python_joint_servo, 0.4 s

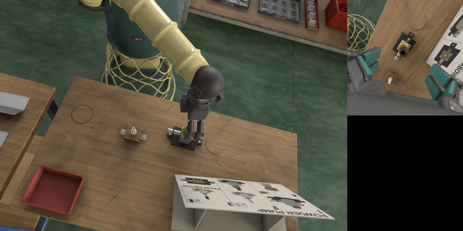R joints 144 -8 43 71 161 77 130, 738 206 191, 0 0 -100, 100 9 0, 112. Torso joints 411. Base. Camera 1119 47 964, -45 12 -88, -1 99 14
arm.servo_j([2.511, -0.144, 0.757, 1.242, 2.810, 1.346, 2.266])
arm.gripper.move(0.112)
torso.move(0.411)
base.move(0.000, 0.000, 0.000)

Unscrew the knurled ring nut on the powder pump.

arm.servo_j([2.536, -0.174, 0.694, 1.237, 2.877, 1.331, 2.519])
